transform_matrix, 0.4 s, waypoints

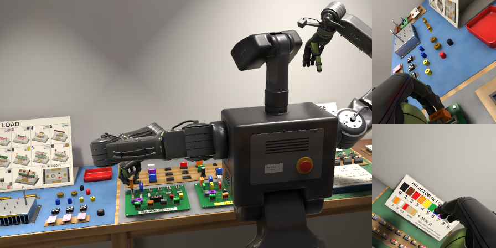R 424 -283 469, 0 0 -100, 100 0 0, 96, tips 15 -12 123, 21 106 124, 4 106 125, -13 107 122, -28 104 102. L 446 431 59, -1 2 -100, 3 -100 -2, 7, tips 15 -35 124, 24 -57 126, 7 -58 125, -10 -42 56, -22 -41 51. Base. Camera -997 371 753, 94 -11 -31, -13 -99 -5
right matrix: -0.002 1.000 -0.002 0.424 1.000 0.002 0.003 -0.283 0.003 -0.002 -1.000 0.469; gripper: 0.096; thumb: 0.015 -0.012 0.123; index: 0.021 0.106 0.124; middle: 0.004 0.106 0.125; ring: -0.013 0.107 0.122; little: -0.028 0.104 0.102
left matrix: 0.999 0.031 -0.010 0.446 0.031 -0.999 0.019 0.431 -0.009 -0.019 -1.000 0.059; gripper: 0.007; thumb: 0.015 -0.035 0.124; index: 0.024 -0.057 0.126; middle: 0.007 -0.058 0.125; ring: -0.010 -0.042 0.056; little: -0.022 -0.041 0.051
base: 0.000 0.000 0.000

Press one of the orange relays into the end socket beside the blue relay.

left matrix: 0.999 0.050 -0.009 0.446 0.050 -0.999 -0.005 0.430 -0.009 0.005 -1.000 0.046; gripper: 0.000; thumb: 0.018 -0.059 0.114; index: 0.022 -0.045 0.120; middle: 0.006 -0.048 0.120; ring: -0.010 -0.042 0.057; little: -0.021 -0.042 0.051
